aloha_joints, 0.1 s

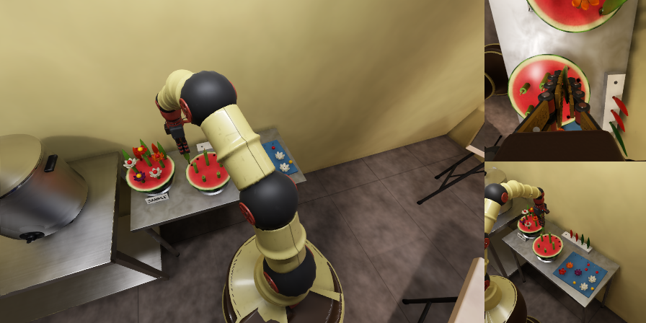R joints 1 29 22 76 0 53 -71, 701 -5 241, 0 0 -100, 94 -33 0, 6. Torso joints 299. Camera 39 147 982, 47 -36 -80, -60 -80 0
[0.010, 0.506, 0.376, 1.330, 0.005, 0.922, -1.243, 0.05, 0.299]

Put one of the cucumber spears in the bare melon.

[0.021, 0.508, 0.380, 1.332, 0.005, 0.914, -1.253, 0.00, 0.299]
